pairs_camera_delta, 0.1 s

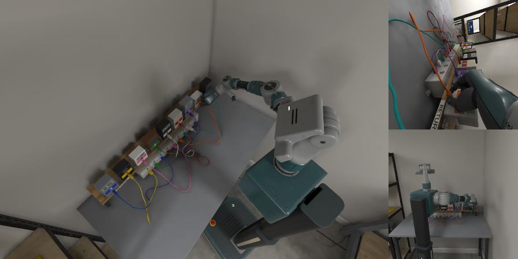R 54 -170 1303, -59 22 78, -52 64 -57, 0, tips 17 37 124, 18 59 126, 7 45 62, -10 43 56, -22 42 50. Base. Camera 1119, 0 -55 -83

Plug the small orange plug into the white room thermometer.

position x=-2 y=+0 z=-1 rotation rx=+0.1 ry=+0.0 rz=+0.0 thumb thumb_x=+2 thumb_y=+20 thumb_z=-8 index index_x=+1 index_y=-20 index_z=-9 middle middle_x=+0 middle_y=+0 middle_z=+0 ring ring_x=+0 ring_y=-1 ring_z=+0 little little_x=+0 little_y=+0 little_z=+0 | base forward=+0 left=+0 turn_left=+0.0
